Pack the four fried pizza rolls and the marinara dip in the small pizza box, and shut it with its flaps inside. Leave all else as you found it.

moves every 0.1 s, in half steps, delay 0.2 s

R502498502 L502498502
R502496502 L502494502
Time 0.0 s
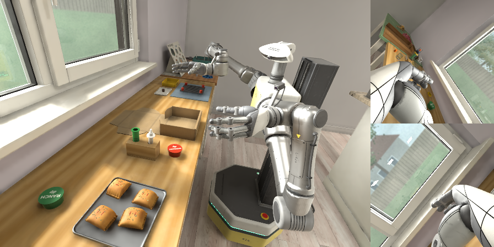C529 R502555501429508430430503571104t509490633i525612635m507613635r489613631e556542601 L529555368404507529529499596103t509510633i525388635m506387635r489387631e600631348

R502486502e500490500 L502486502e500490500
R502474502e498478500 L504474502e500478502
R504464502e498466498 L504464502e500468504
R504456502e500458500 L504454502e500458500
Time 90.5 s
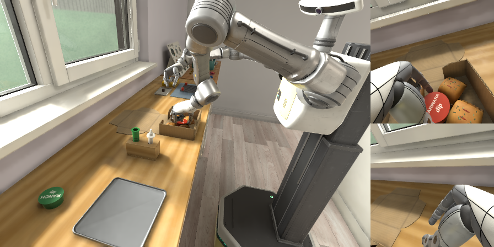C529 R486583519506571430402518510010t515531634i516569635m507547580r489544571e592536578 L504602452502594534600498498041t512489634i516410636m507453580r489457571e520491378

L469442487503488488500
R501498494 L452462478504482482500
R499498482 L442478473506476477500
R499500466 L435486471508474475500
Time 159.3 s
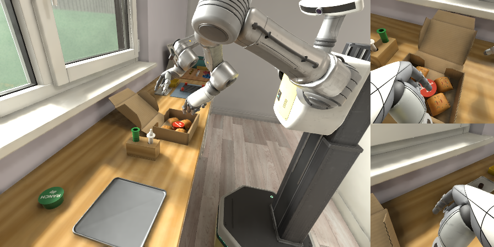C529 R472585495461581456446519582052t511504634i516599635m507547580r489544571e563507552 L521587449498579561586470541051t511496634i516403635m506453581r489457571e519493367

R478528498489466511500e503538516 L559512515507470507500e491528607
R477530490489466511500 L557526513506478505500
R477530486489466511500 L545540510504488504500
R477530484489468509500 L529546512
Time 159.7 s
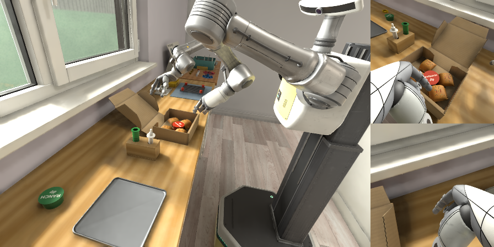C529 R467592495470574439424520562052t511504634i516599635m507547580r489544571e565514557 L533589453477574563575473560051t511496634i516403635m506453581r489457571e518499389

R474530482489468511500 L513540509
R470530482489468511500 L502526504
R471530486489468511500 L500512500
R477530488489470511500
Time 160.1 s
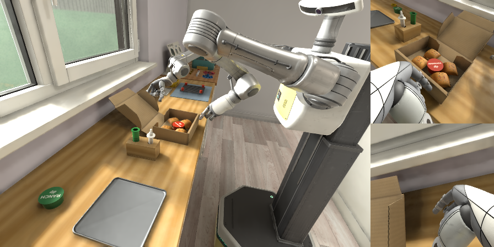C529 R462598491482568428410518540052t511504634i516599635m507547580r489544571e564531559 L536597455476574563574473561051t511496634i516403635m506453581r489457571e517507398

R485522489489478509500
R491514491491484507500
R495506492
hold
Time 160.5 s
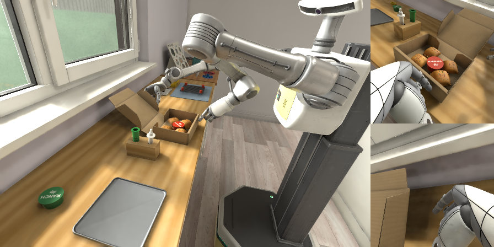C529 R458603489491563422404515523052t511504634i516599635m507547580r489544571e566555557 L536598456476574563575473561051t511496634i516403635m506453581r489457571e516508398

hold
hold
hold
hold
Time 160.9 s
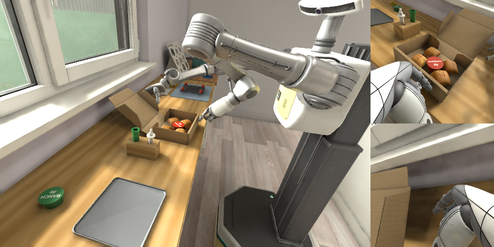C529 R458603489492561421403514521052t511504634i516599635m507547580r489544571e566557556 L536598456476574563575473561051t511496634i516403635m506453581r489457571e516508398

R502498496
R503496494 L500498496
R503496494
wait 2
R499508490499500506500 L500498500
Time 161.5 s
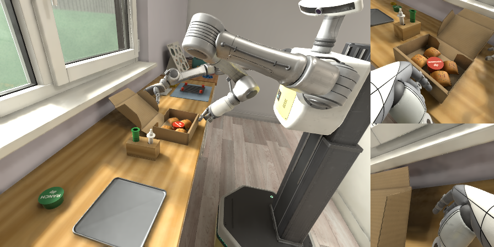C529 R458603488492561421403514521052t511504634i516599635m507547580r489544571e566557556 L536598455476574563575473561051t511496634i516403635m506453581r489457571e516508397

R497516482497500510500 L498498500
R494520470497500510500 L496498502
R491514461495502508500 L496498502
R490508455
